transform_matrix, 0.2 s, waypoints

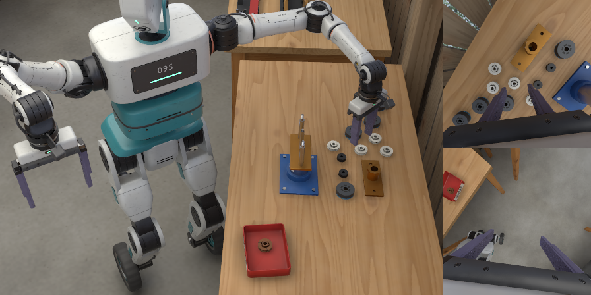R 472 -407 1193, 0 0 -100, 0 -100 0, 128. L 413 545 893, 0 0 -100, 23 -97 0, 58. Camera 1532 -492 2301, -64 31 -70, 45 89 -2
right matrix: 1.000 0.000 0.000 0.472 0.000 -1.000 0.001 -0.407 0.000 -0.001 -1.000 1.193; gripper: 0.128
left matrix: 0.972 0.234 -0.001 0.413 0.234 -0.972 -0.002 0.545 -0.001 0.002 -1.000 0.893; gripper: 0.058

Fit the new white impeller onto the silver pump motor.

right matrix: 1.000 -0.002 0.000 0.472 -0.002 -1.000 0.000 -0.407 0.000 0.000 -1.000 1.193
left matrix: 0.972 0.234 0.001 0.408 0.234 -0.972 0.003 0.555 0.002 -0.003 -1.000 0.878
